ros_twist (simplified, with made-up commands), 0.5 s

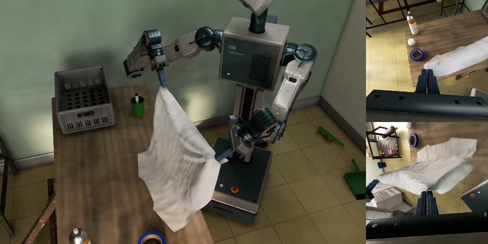R 468 -305 408, 47 46 -75, -53 -53 -66, 2. L 769 43 396, 34 -58 -74, -92 -36 -14, 2. Camera 1558 217 1298, -68 -27 -68, -37 93 0

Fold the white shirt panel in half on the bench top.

right_twist: {linear: {x: 0.048, y: 0.037, z: 0.212}, angular: {x: 0.29, y: -0.28, z: 0.02}}
right_gripper: {position: 0.005}
left_twist: {linear: {x: 0.018, y: 0.071, z: 0.209}, angular: {x: -0.10, y: -0.14, z: 0.25}}
left_gripper: {position: 0.005}
